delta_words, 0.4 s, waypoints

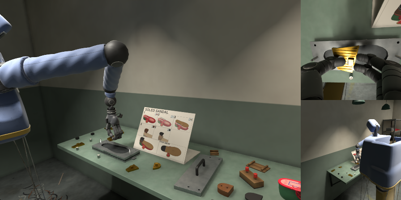R -294 526 1381, -4 100 4, 67 6 -74, 23, tips 0 -25 160, 15 23 161, -15 18 161. Base. Camera 620, -2 20 98, 100 8 0

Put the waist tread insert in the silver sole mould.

R left 5 down 30 near 19 ccw 5 close 15t500515490i500489495m500490495 B500500500
